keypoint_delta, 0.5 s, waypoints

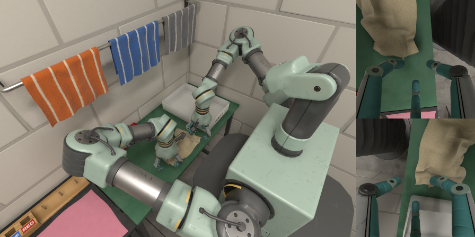R 89 727 607, 0 100 0, -54 0 84, 66, tips 0 -41 146, 35 20 147, -36 21 146. L -65 738 447, 0 100 0, 94 0 -33, 52, tips 0 34 147, 29 -17 147, -29 -16 147. Base. Camera 1625, -2 72 70, 100 3 0

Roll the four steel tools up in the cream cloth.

R488533493524497514492504474t500500500i500500500m500500500 L509502498493501477506501521t500501500i500500500m500500500 B500500500
